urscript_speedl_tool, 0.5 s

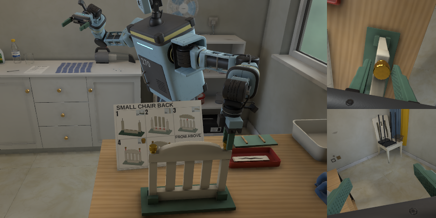R -495 272 1587, -40 29 -87, -92 -9 39, 110. L 247 548 863, 1 100 1, 6 1 -100, 37. Base. Camera 812, 1 43 90, 100 -3 0

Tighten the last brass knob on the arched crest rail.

speedl(in_tool([0.000, 0.000, 0.000, 0.00, 0.00, 0.00]), a=5) # right
rq_move(0) # right
speedl(in_tool([0.000, 0.001, 0.000, -0.01, -0.01, -2.18]), a=5) # left
rq_move(169) # left
set_base([0.000, 0.000, 0.000])
